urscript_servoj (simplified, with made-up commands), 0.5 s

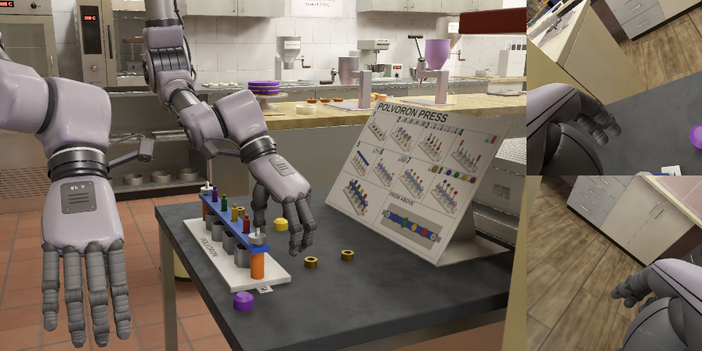R joints 39 -20 31 147 38 -152, 619 59 123, 0 0 -100, 100 0 0, 96, tips 15 -12 123, 26 105 124, 5 106 125, -16 106 122, -40 102 103. L joints -7 4 87 -16 -47 34, 432 344 85, 0 1 -100, -91 -42 0, 66, tips 11 -5 124, 24 -86 126, 5 -86 125, -11 -40 66, -27 -38 59. Torso joints 725. Base. Camera 1144 37 397, -90 35 -25, 37 93 0
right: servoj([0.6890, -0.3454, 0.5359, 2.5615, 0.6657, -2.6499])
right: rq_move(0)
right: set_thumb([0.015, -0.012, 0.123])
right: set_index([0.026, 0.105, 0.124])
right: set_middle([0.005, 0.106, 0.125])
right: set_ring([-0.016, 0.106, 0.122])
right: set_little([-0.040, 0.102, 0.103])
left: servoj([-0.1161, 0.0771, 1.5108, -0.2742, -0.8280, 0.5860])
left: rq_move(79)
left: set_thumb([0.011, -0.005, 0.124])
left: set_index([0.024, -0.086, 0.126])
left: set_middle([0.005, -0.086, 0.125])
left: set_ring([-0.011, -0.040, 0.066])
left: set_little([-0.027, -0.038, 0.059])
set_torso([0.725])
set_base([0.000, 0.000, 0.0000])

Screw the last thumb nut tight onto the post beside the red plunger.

right: servoj([0.6883, -0.3445, 0.5385, 2.5631, 0.6669, -2.6525])
left: servoj([-0.0782, 0.0836, 1.4732, -0.2668, -0.8231, 0.5853])
left: rq_move(102)
left: set_thumb([0.017, -0.014, 0.125])
left: set_ring([-0.012, -0.041, 0.065])
set_base([0.000, 0.000, 0.0002])
